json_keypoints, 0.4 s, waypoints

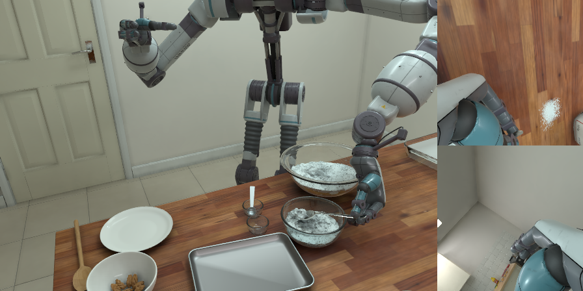R 632 -165 512, 27 96 7, 96 -27 10, 119, tips 21 -14 152, 30 130 154, 6 130 155. L 786 458 97, 95 -24 -18, 9 -35 93, 0, tips 21 -48 152, 28 -64 154, 5 -64 152. Camera 1559 468 642, -81 -39 -43, -41 91 -6
{"right": {"points": [599.7, -280.6, 503.5, 565.2, -146.2, 505.2, 698.2, -184.3, 519.2], "thumb": [21.4, -13.6, 151.9], "index": [29.9, 129.6, 153.6], "middle": [5.8, 130.2, 154.5]}, "left": {"points": [671.4, 487.1, 118.2, 786.8, 454.9, 106.4, 785.1, 461.8, 87.7], "thumb": [21.1, -48.2, 152.3], "index": [28.4, -64.2, 154.3], "middle": [4.8, -64.3, 152.3]}}

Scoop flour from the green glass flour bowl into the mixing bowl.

{"right": {"thumb": [21.2, -13.5, 151.9], "middle": [5.7, 130.2, 154.5]}, "left": {"points": [660.2, 494.7, 128.4, 777.7, 469.3, 121.1, 775.0, 470.6, 101.3], "thumb": [30.1, -75.2, 141.3], "index": [28.7, -46.0, 146.0], "middle": [5.9, -57.0, 148.4]}}
